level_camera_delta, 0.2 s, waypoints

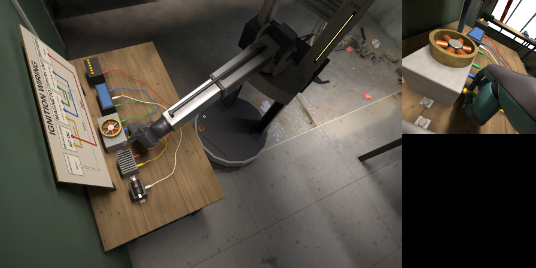R -184 1169 481, -21 97 -12, -36 3 93, 0, tips 17 38 103, 20 57 103, 7 33 71, -7 29 64, -17 31 56. Base. Camera 2019, 13 91 40, 99 -14 0

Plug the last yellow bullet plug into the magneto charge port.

R490500496500510501500t503516489i503484489m500500500r500500499l501500500 B500500500
